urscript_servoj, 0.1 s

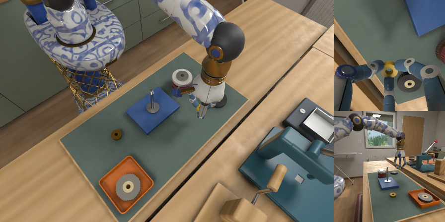R joints -10 52 -2 57 1 71 -114, 659 97 908, 1 -1 -100, -54 84 -1, 21, tips 0 -18 146, 16 9 146, -17 9 146. Torso joints 491. Base. Camera 786 -190 1411, -33 35 -88, 69 72 2
servoj([-0.1821, 0.9095, -0.0397, 0.9882, 0.0246, 1.2400, -1.9898])
rq_move(217)
set_thumb([0.000, -0.018, 0.146])
set_index([0.016, 0.009, 0.146])
set_middle([-0.017, 0.009, 0.146])
set_torso([0.491])
set_base([0.000, 0.000, 0.0000])

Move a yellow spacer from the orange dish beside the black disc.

servoj([-0.2648, 0.9482, -0.0290, 0.8972, 0.0192, 1.2917, -1.8975])
rq_move(243)
set_thumb([0.000, -0.008, 0.141])
set_index([0.003, 0.002, 0.139])
set_middle([-0.004, 0.002, 0.139])
set_base([0.000, 0.000, 0.0001])
